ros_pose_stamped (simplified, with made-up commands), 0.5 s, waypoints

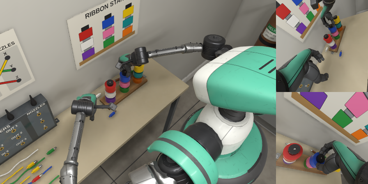R 541 -94 161, -1 0 -100, 97 -23 -1, 32, tips 16 23 124, 24 70 125, 6 71 125, -10 41 56, -22 41 51. L 451 183 188, 1 0 -100, -76 65 -1, 47, tips 15 -16 124, 24 -77 125, 6 -78 126, -10 -41 66, -21 -39 59. Base. Camera -37 484 1081, 39 -46 -80, -71 -70 7
right_pose: {position: {x: 0.5407, y: -0.0939, z: 0.1612}, orientation: {x: -0.784, y: -0.621, z: 0.003, w: 0.002}}
right_gripper: {position: 0.0322}
right_thumb: {thumb_x: 0.0158, thumb_y: 0.0233, thumb_z: 0.1244}
right_index: {index_x: 0.0237, index_y: 0.0702, index_z: 0.1252}
right_middle: {middle_x: 0.0064, middle_y: 0.0707, middle_z: 0.1249}
right_ring: {ring_x: -0.0101, ring_y: 0.0411, ring_z: 0.0564}
right_little: {little_x: -0.0217, little_y: 0.0415, little_z: 0.0510}
left_pose: {position: {x: 0.4514, y: 0.1834, z: 0.1882}, orientation: {x: -0.420, y: 0.907, z: -0.004, w: 0.003}}
left_gripper: {position: 0.0467}
left_thumb: {thumb_x: 0.0149, thumb_y: -0.0157, thumb_z: 0.1243}
left_index: {index_x: 0.0235, index_y: -0.0772, index_z: 0.1251}
left_middle: {middle_x: 0.0065, middle_y: -0.0777, middle_z: 0.1255}
left_ring: {ring_x: -0.0096, ring_y: -0.0405, ring_z: 0.0660}
left_little: {little_x: -0.0213, little_y: -0.0393, little_z: 0.0592}
base: {forward: 0.0000, left: 0.0000, turn_left: 0.000}

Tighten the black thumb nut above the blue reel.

right_pose: {position: {x: 0.5404, y: -0.0943, z: 0.1615}, orientation: {x: -0.378, y: -0.926, z: 0.001, w: 0.002}}
right_gripper: {position: 0.0394}
right_thumb: {thumb_x: 0.0148, thumb_y: 0.0194, thumb_z: 0.1244}
right_index: {index_x: 0.0236, index_y: 0.0745, index_z: 0.1252}
right_middle: {middle_x: 0.0064, middle_y: 0.0743, middle_z: 0.1249}
right_ring: {ring_x: -0.0100, ring_y: 0.0392, ring_z: 0.0640}
right_little: {little_x: -0.0214, little_y: 0.0400, little_z: 0.0572}
left_pose: {position: {x: 0.4518, y: 0.1839, z: 0.1882}, orientation: {x: -0.421, y: 0.907, z: -0.004, w: 0.003}}
left_gripper: {position: 0.0465}
left_thumb: {thumb_x: 0.0156, thumb_y: -0.0157, thumb_z: 0.1245}
left_index: {index_x: 0.0235, index_y: -0.0771, index_z: 0.1251}
left_middle: {middle_x: 0.0065, middle_y: -0.0771, middle_z: 0.1252}
left_ring: {ring_x: -0.0097, ring_y: -0.0406, ring_z: 0.0662}
left_little: {little_x: -0.0210, little_y: -0.0390, little_z: 0.0589}
base: {forward: 0.0001, left: 0.0000, turn_left: 0.000}
